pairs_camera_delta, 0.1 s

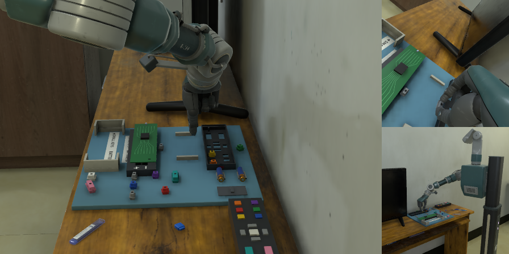R 4 -3 1156, -1 90 44, -6 -44 90, 1, tips 15 34 124, 16 58 125, 7 44 68, -10 41 61, -22 40 55. Base. Camera 516, -1 -92 -39

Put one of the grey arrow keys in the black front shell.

position x=+30 y=+5 z=+13 rotation rx=-0.1 ry=+3.5 rz=+0.8 grip=-1 thumb thumb_x=+1 thumb_y=+3 thumb_z=-1 index index_x=+0 index_y=-4 index_z=-1 middle middle_x=+0 middle_y=+0 middle_z=+0 ring ring_x=+0 ring_y=+0 ring_z=+0 little little_x=+0 little_y=+0 little_z=+0 | base forward=+0 left=+0 turn_left=+0.0
